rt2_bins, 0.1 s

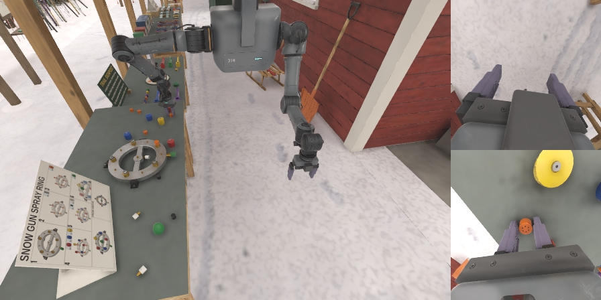R -105 -480 18, 0 1 -100, -13 -99 0, 31. L 542 206 48, 0 0 -100, 0 -100 0, 94. Base. Camera 1157 -175 832, -73 4 -69, 8 100 -3

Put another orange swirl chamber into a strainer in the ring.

0 128 128 128 128 128 128 202 128 128 128 128 128 128 0 128 128 128
